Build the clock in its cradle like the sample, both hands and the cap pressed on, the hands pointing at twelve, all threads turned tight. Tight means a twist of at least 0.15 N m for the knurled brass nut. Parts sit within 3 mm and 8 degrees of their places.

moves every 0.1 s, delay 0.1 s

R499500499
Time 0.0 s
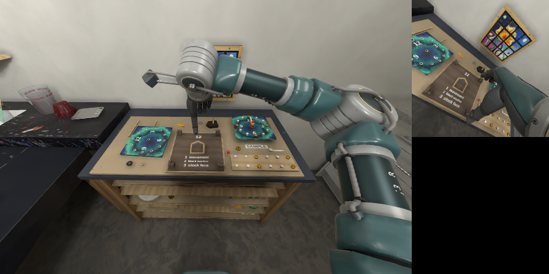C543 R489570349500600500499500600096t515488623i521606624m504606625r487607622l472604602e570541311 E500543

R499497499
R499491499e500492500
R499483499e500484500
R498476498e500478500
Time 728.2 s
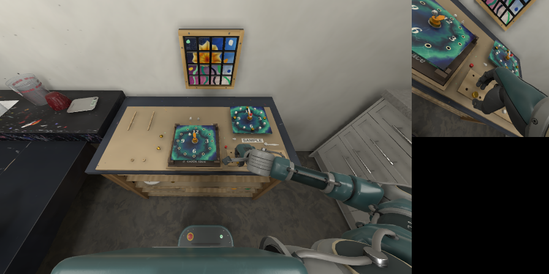C554 R536651326500600500500500600031t515524624i524570625m507570625r490540566l479539560e610590264 E500554

hold
R501505499t500502500i500498500m500497500
R501510499500501500500i500499500m499499500r500501500
R501512499t500506499i500498500m499497499r500501498l500500498
R500509500t500499500i500501500m500499500r500501500l501500500
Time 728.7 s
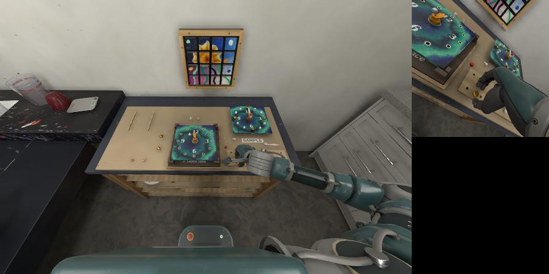C554 R537653326500600500500500600028t515525624i523569625m507568625r490540566l479539560e611589264 E500554

R499505499t500504500i500498500m500497500r500500499l500500499
Rt500499501m500500501r500500501l500500501
Rt500502500i500499500m500499500
Rt500499500m500501500
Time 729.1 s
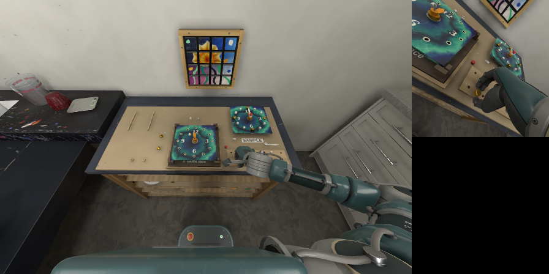C554 R537655326500600500501500600024t515528624i524567625m506567625r490541566l478539560e610591264 E500554

Rt500499500
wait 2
Rt500504500i500496500m500495500
hold
Rt500504500i500496500m500495500
Rt500504500i500496500m500495500
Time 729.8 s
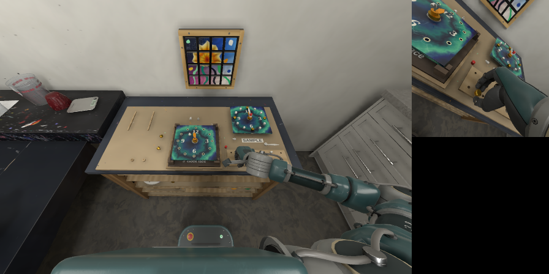C554 R537655326500600500501500600017t515531624i524564625m506562625r490541566l478539560e610591264 E500554

Rt500504500i500496500m500495500
Rt500501500i500496500m500497500
Rt500499500i500495500m500500499
Rt500505498i500499499m500497498
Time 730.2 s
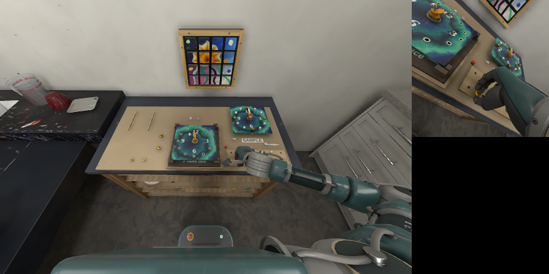C554 R537655326500600500501500600013t515531625i524559626m506559626r490541566l478539560e610591264 E500554

Rt501513496i499497498m500494497r500500497l501500498
Rt501515496m500494498
Rt501512497i499495499r500500497l501500497
Rm500493498r500500497
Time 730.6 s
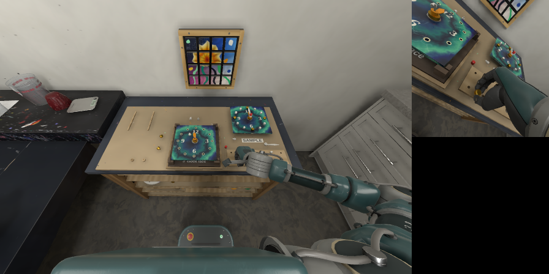C554 R537655326500600500501500600010t516534624i524560625m506559625r490540564l479539558e610591264 E500554

R499498500i499494498r500500497l501500497
R499496499i499494498m499493497r500500497
R499492499
R499489499t500513496r500501497l500500498
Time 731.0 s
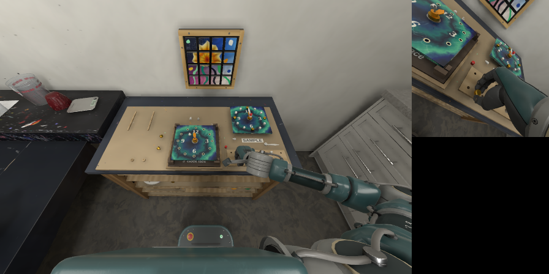C554 R537654326500600500501500600010t516534624i524560625m506558625r490540560l480539555e610590264 E500554

R502490504l500500498
R506495513r500501498
R509499523t500512496r499501498l500501498
R512502530
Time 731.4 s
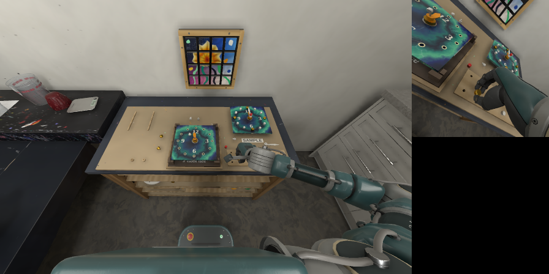C554 R539651331500600500501500600010t516534624i524560625m506558625r490541557l479540552e611589265 E500554

R512504529e499496507
R509504522501500500500r500502499l500501499e499496506
R505502512
hold
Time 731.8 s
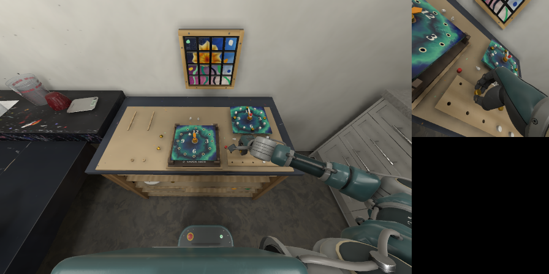C554 R543653340500600500501500600010t516534624i524560625m506558625r490543556l478541551e610588267 E500554

R499500500
R499500499
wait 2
R500501500
R500503500
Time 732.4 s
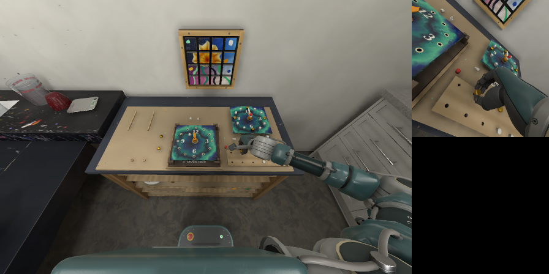C554 R543653341500600500501500600010t516534624i524560625m506558625r490543556l478541551e610588268 E500554

R500504500
R499503499
R499503499
R499503499
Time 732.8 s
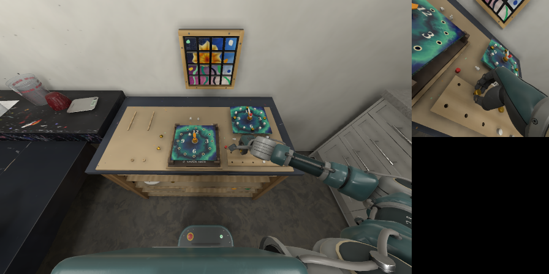C554 R544655341500600500501500600010t516534624i524560625m506558625r490543556l478541551e609588268 E500554

R499503499i498493498l500501500
R499503499
hold
hold
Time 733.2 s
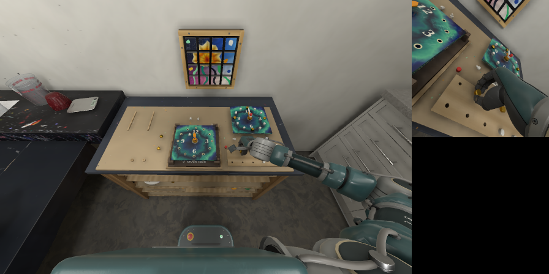C554 R544656341500600500501500600010t516534624i523560625m506558625r490543556l478542551e609589268 E500554

Rt499510497i499494498m500495498
hold
hold
Rt500505499i500497499m500497499
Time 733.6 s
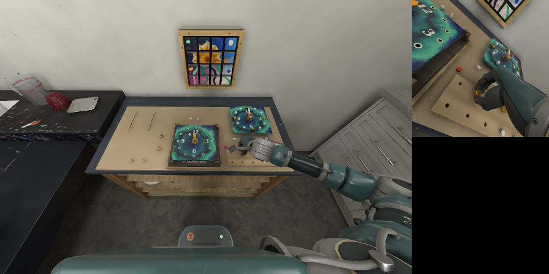C554 R544657341500600500501500600010t515534624i523560625m506558625r490543556l478542551e609589268 E500554

R499500500t501500500i500501500m500499500
Rt500499500m500501500
R499501499t500499500i500502500m500502500
Rt500498500i500502500m500503500
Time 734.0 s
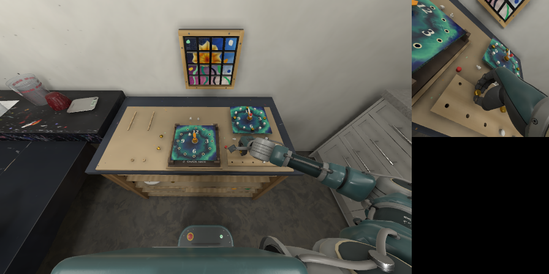C554 R544657342500600500501500600012t515532624i524561626m506559626r490543556l478542551e609589268 E500554

Rt500497500i500503500m500503500
Rt500490500i500508500m500511500r500498504l500498503
R499500499t500487500i500509500m500513499r500499503l500499503
R499497499t500487500m501512499r500498506l501498506
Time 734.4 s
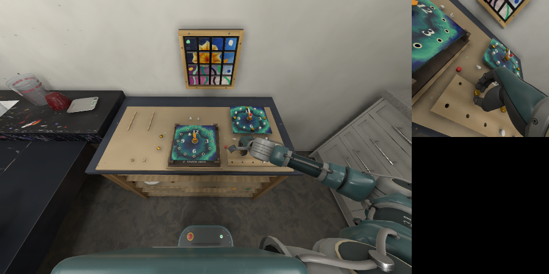C554 R544657342500600500501500600019t515530624i524565625m506564625r490543557l478541551e609589268 E500554

R499493499t500491500i500502500m501504500r500499504l501500503
R499488499t500498500m500499501r500500504l500500503
R499487499t500503500i500499500m500497501r500500502l500500502
R499489499t500505500m500497500r500500502
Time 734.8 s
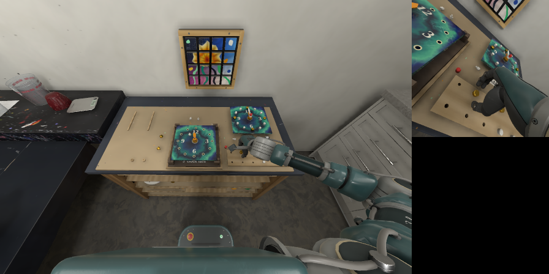C554 R543654341500600500501500600039t515518624i524571625m506573625r490541563l478540557e610588268 E500554

R499493499r500500502
Rr500500502l501500501
Rr500499501
Rr500499501l500499501
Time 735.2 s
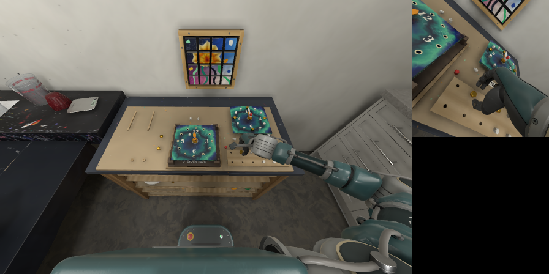C554 R544652341500600500501500600033t515523624i524571625m506571625r490540566l478539560e610587268 E500554

Rl500499501
R499499499
Rt500496501i500505501m500496498
Rt499486502i497517502m499483487
Rt500474501i496525501m499475469
Rt500472498i495527497m500479461
Rt500479497i494517496m501492470
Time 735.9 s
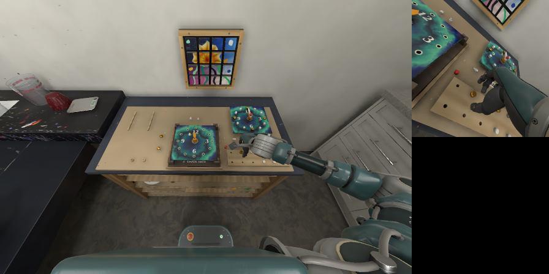C554 R544651341500600500501500600052t515503626i520593627m505548601r490540566l478539560e610587268 E500554

Rm501499482
Rt500496499m500500491
hold
hold
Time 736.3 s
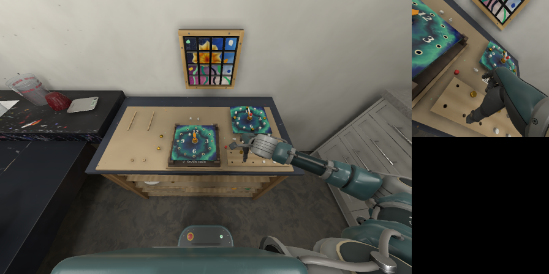C554 R544651341500600500501500600071t515488623i515605624m506544576r490540566l478539560e610587268 E500554

hold
hold
R489497503500499500500t500503501i500492502
R479495506t500508501i500486501
R469493509500498500500t500511501i500485497
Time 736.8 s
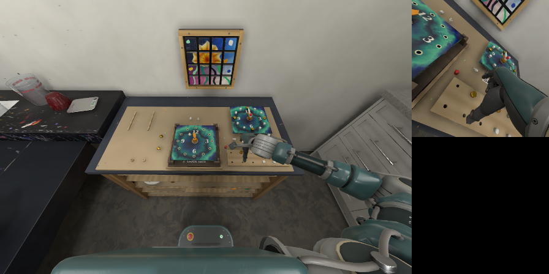C554 R542651342500600500500500600069t515488623i515603624m506543574r490540566l478539560e609588269 E500554

R465492511500497499500t500512500i500489492
R460491513500497499500t500510497i500489485e476511529
R457491514500497500500t500511490i501489486
R455490514500497500500t501512483i501490491
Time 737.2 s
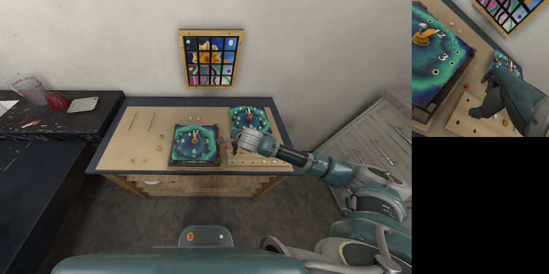C554 R529648346501600500497500600044t515503624i515583616m506543574r490540566l478539560e601593278 E500554

R455490514500497500500t501509486i501497497
R455490514501497500500t501510492i501496500
R455490514501496500500t499500501i500498500e466504527
R455490514500496500500t500503500i501493499m500500498r500500498l500500498e465501527
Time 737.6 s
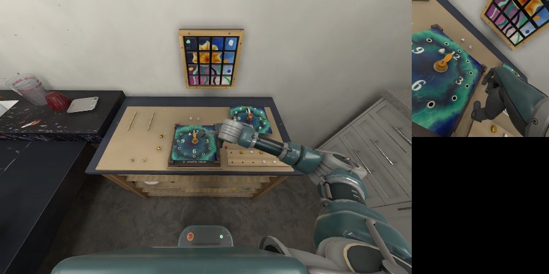C554 R511644352500600500493500600026t516517607i517574608m506543574r490540566l478539560e588598290 E500554

R455489515500497500500t501504499i500498500m501500500r499500500l501500500e463500526
R455490514500497500500t501501498r500500501e462500523
R457492513501497500500t501503499m500500501r500500501l500500501e463499520
R462500511501497500500t499501499i500498499m499500500e467501514
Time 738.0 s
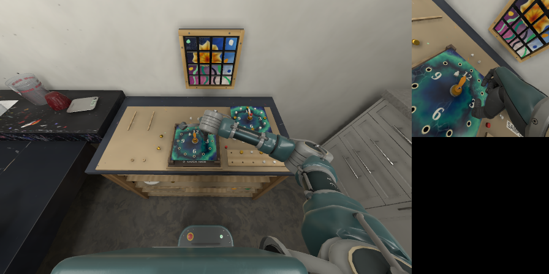C554 R493640359501600499488501599021t517521607i517570608m507543574r490540566l479539559e573598301 E500554

R468509509t500500499i500501500e471504509
R476515507500498501500t500501500
R483517505
R489515503
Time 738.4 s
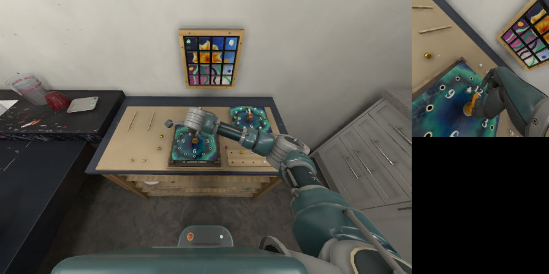C554 R479643363500600500484500599020t517522606i517571607m506543574r490540566l478539560e561599305 E500554

R492511501
R495506500
hold
hold
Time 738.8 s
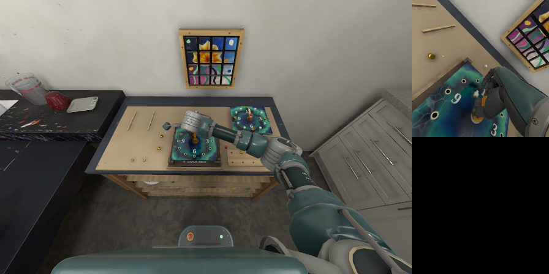C554 R476648364500600500484500599019t517523607i517571608m506543574r490540566l478539560e557601305 E500554

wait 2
R500500499500502500500t500501500i500499500
R500501498500506500500t500504499i500496499m501500499r500500498l501500499
R500503497500508499500t500501500i500499500m501500500r500500499l501500500
R499504498t501504499i501496499m500500499r500500499l500500499
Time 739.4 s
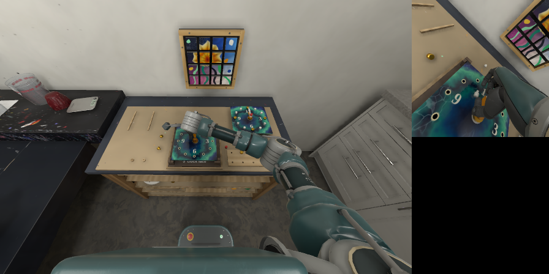C554 R476648364500600500489500599016t517525606i517569607m506543574r490540565l479539559e556602305 E500554

R499505499t500499500i500500501m500500501r500500501l500500501
R499506499t500499500
R499506499
R499504499i500501500
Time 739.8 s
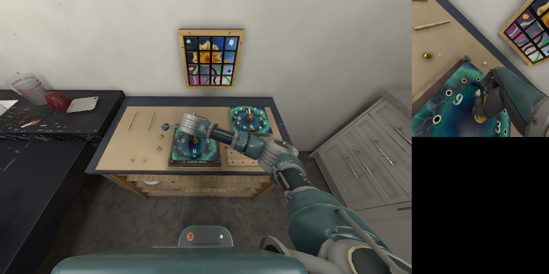C554 R476650364501600500492500600015t517525606i517568608m506543574r490540566l479539560e555602304 E500554

R499503499
R499503498
hold
R499502499
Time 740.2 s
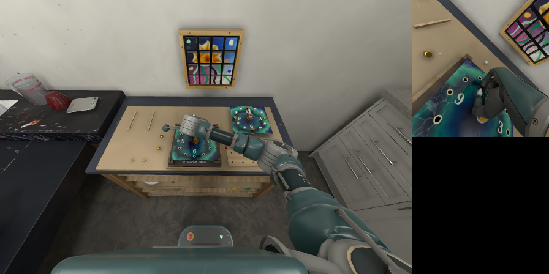C554 R476652363501600500491500600016t517525606i517569608m506543575r490540566l479539560e555603304 E500554

hold
R499502499
hold
R499502499
